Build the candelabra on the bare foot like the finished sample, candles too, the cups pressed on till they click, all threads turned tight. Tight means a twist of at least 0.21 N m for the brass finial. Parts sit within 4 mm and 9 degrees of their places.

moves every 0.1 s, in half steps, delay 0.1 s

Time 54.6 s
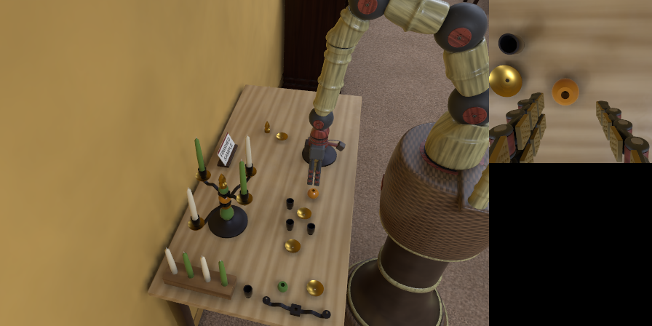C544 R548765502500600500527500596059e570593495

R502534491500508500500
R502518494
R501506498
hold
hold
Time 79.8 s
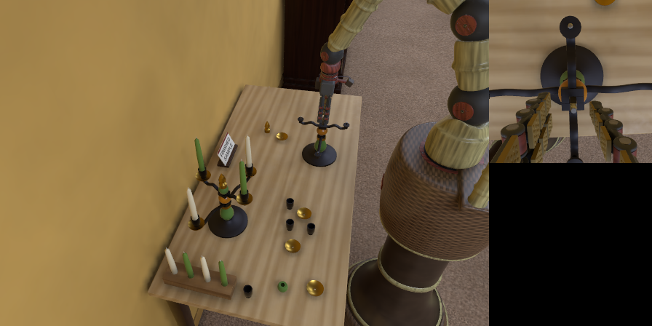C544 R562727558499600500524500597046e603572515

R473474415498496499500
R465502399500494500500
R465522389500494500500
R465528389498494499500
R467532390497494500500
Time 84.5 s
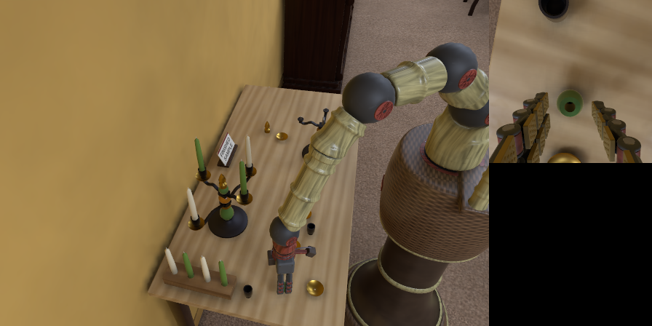C544 R513780401501600501491500600049e558618423

R502520501499500502460
R503508502499500502460
hold
R503496502500500500460
R502496501500500500461
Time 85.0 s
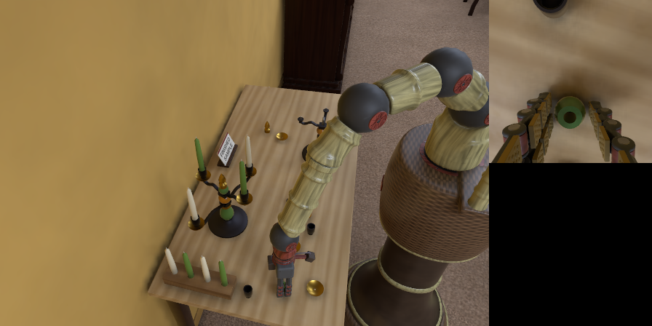C544 R513783401500600500491500600034e557621423

hold
hold
hold
R503484502
R505472507
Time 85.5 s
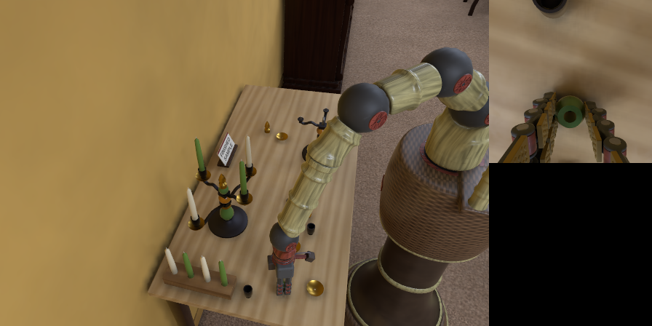C544 R513783401500600500491500600031e557620423

R510454526500502500500
R519446548500504500500
R526446574500506500500
R533454594501506498500
R534460606501506498500
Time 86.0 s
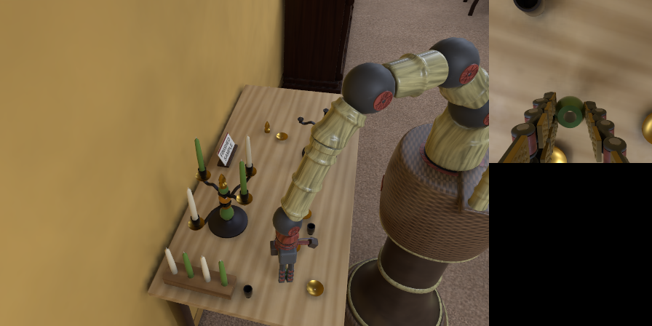C544 R516772412500600500495500600031e560607433

R533462607500506500500
R534462608500508500500
R536462610503508500500
R537462608503508500500
R537462608501506498500
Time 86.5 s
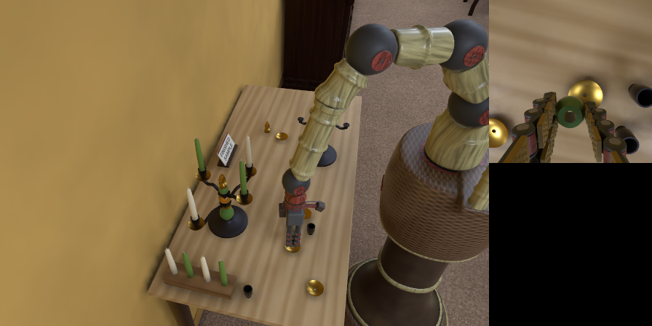C544 R525762443500600499502501600031e564595451

R536462610501506498500
R536462610501508498500
R534462608503508500500
R534462608503508500500
R536462610503506500500
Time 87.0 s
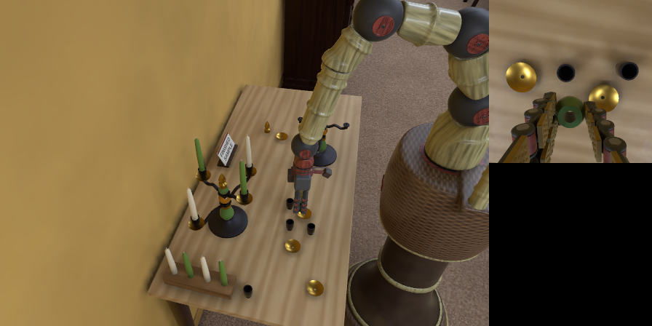C544 R532754469500600499507501600031e571586470

R535462611501506498500
R535462611501508498500
R535462611501508498500
R535462611503506500500
R536462610503506500500
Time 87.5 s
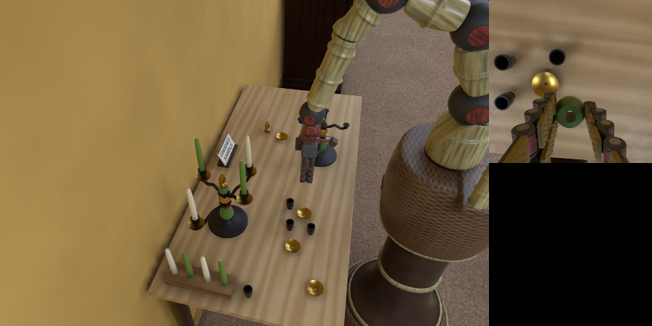C544 R540745497500600499514501599031e581579488

R536462610503508500500
R533462610501508498500
R533462610501508498500
R535462611501506498500
R535462611503506500500
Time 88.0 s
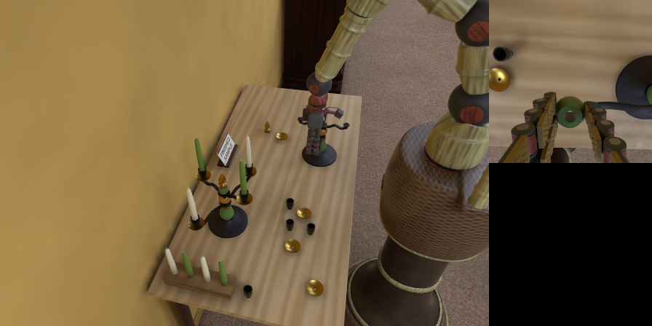C544 R550735528500600499520501598031e592574501

R533462610503508500500
R533464607502508497500
R531468600502506497500
R526474587503506500500
R521482567
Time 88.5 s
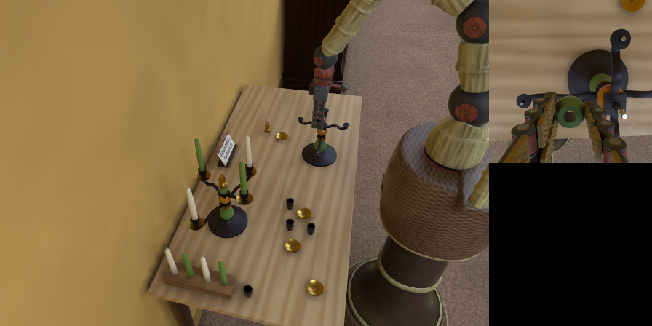C544 R556728552500600499526501597031e600572512

R514486544
R507492523501502498500
R504496508
hold
R501496498
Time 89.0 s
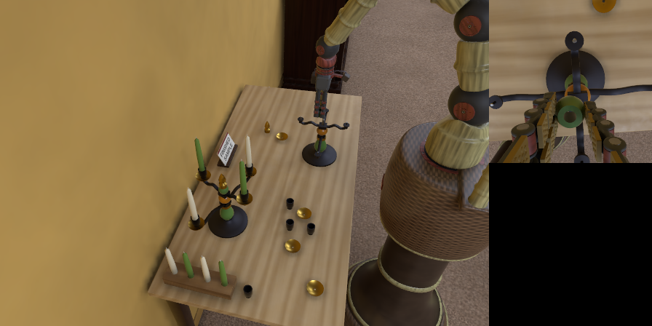C544 R559726561500600500528500596031e602573515

hold
hold
hold
R501498496
R501498493
hold
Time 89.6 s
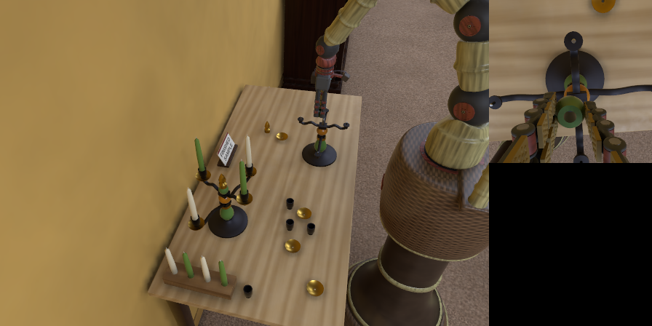C544 R559726561500600500528500596031e602573515

hold
hold
R510496500
R518498504
R522500507
R521500506
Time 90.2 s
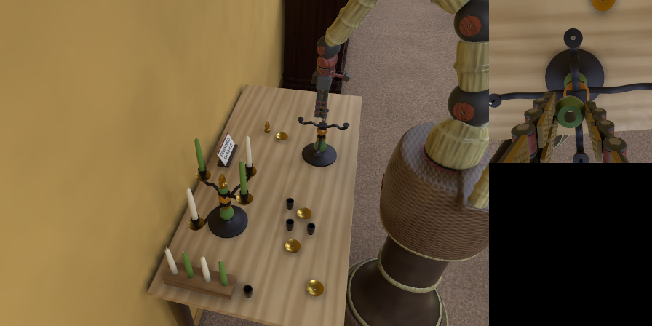C544 R561726561500600500528500596031e603573516

R515502504
R510504500
R504506498
R501506498
R501508498
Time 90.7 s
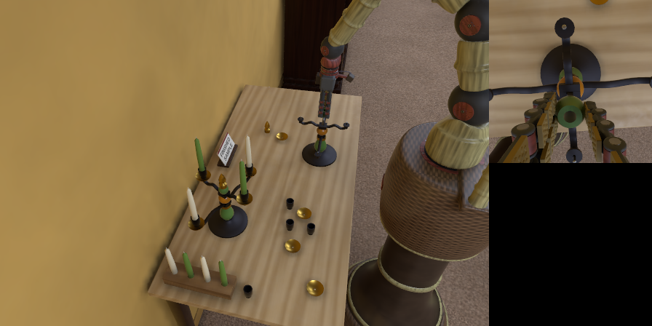C544 R563728562500600500528500596031e603574517

R501512498
R502514497
R501514496
R501516496
R501516496
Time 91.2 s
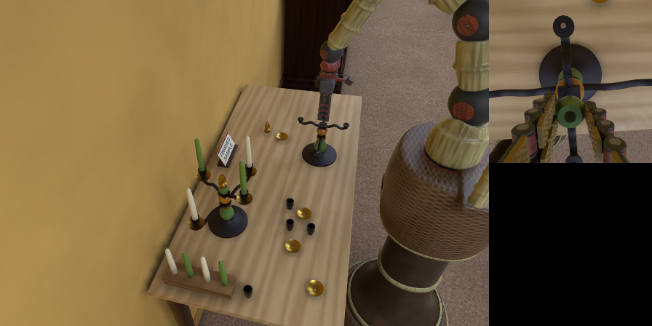C544 R563733563500600500528500596031e601576519

R502510497
hold
hold
hold
R501504498
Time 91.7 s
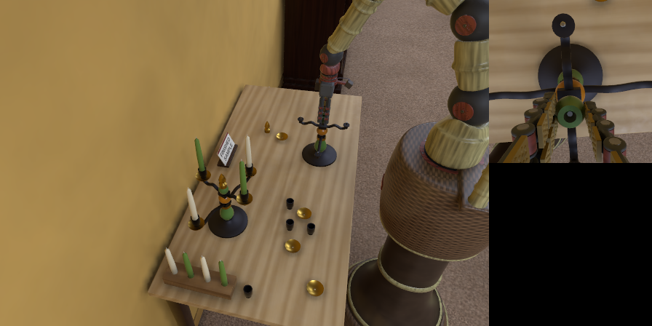C544 R563735563500600500528500596031e601577519

R501512498
R501518498
R501516498
R501510496
R501504496502500501516
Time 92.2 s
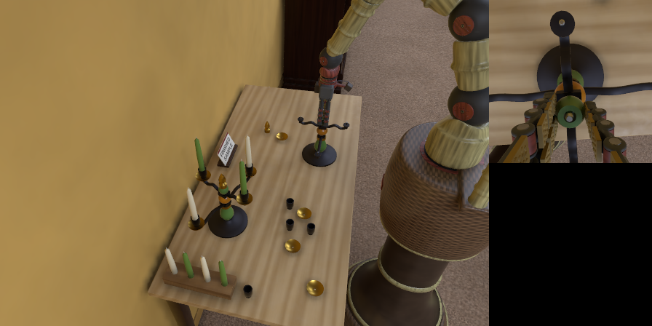C544 R563739563500600499528500596031e599580521

hold
hold
hold
hold
hold
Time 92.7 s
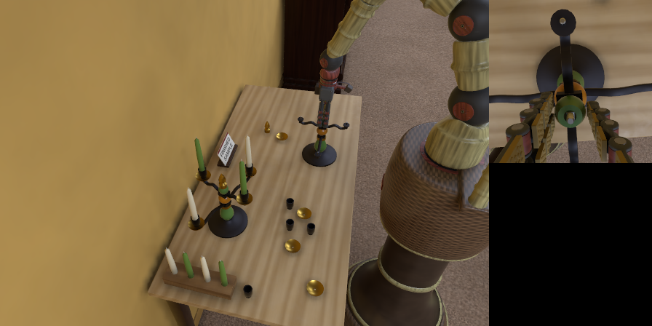C544 R563739562500600500528500596046e599580521

hold
hold
R501484498
R501468498
R496446502500498500500
R487434507500498500497
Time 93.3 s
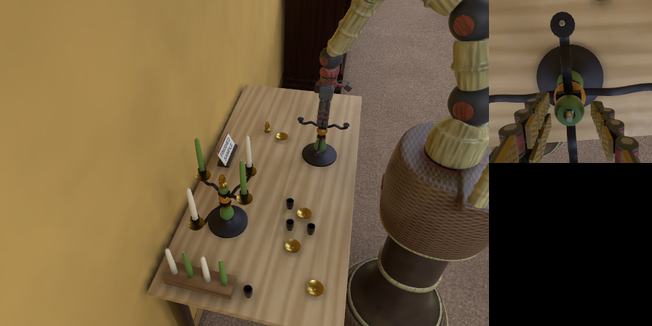C544 R563736563500600500528500596047e601577519

R467438522500496500500
R448456538498494499500
R430480554498494499500
R418500563500492500500
R415514563502492501500
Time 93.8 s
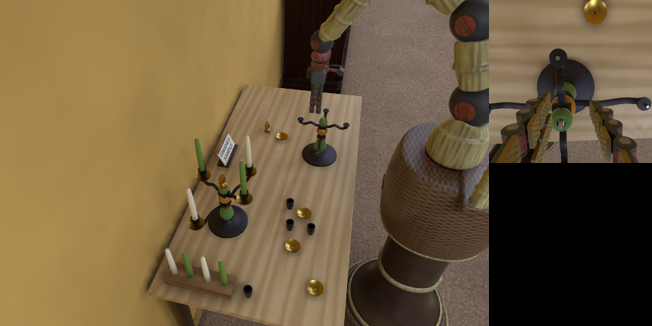C544 R551725572501600499524501597044e596579522

R417522560502492501500
R426536556502492501500
R431550552502492501500
R433562549503492502500
R434568548503492502500
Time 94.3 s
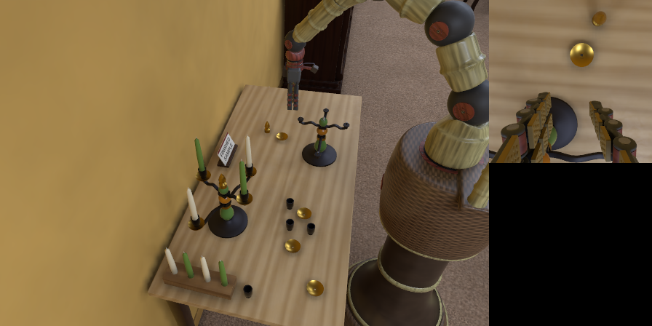C544 R528737589501600499516501599044e583598532

R434570548503492502500
R437570547500494503500
R439570546500494503500
R443566544503494502500
R450556537503494502500
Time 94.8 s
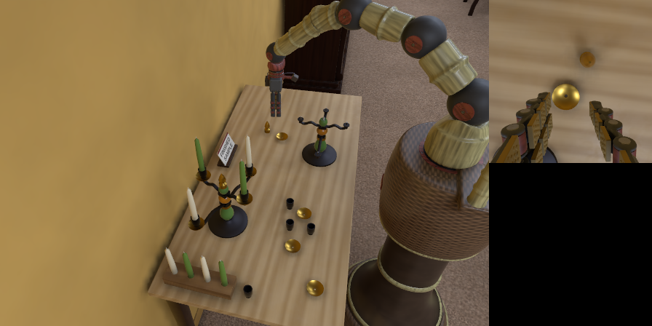C544 R511755601501600499509501600044e572625541

R461542528503496502500
R475526516
R487512507
Re490524510
R501498498502498501500
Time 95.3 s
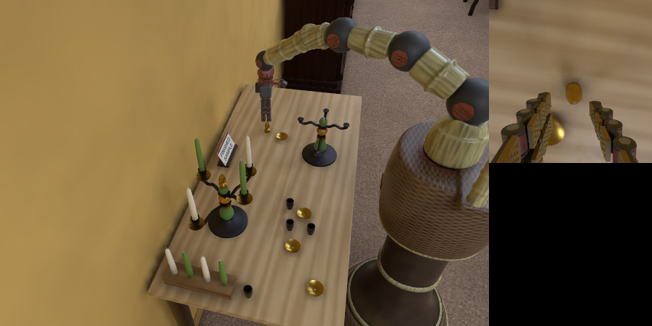C544 R504762606501600500508500600044e569638543

hold
hold
R503502500
R506512499
R507532501
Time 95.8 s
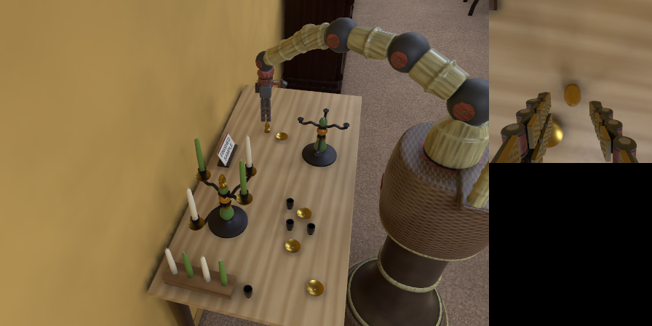C544 R504763606500600500507500600044e569639543

R507548501
R507564498
R502566497
R502558497
R502542497502500501460
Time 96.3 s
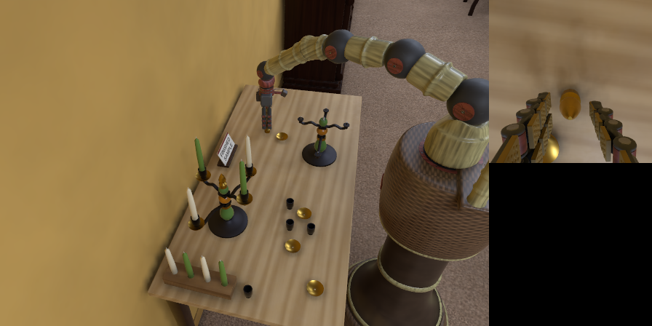C544 R505778606501600500507500600044e568653544

R502524497502500501460
R504512495502500501460
hold
hold
hold
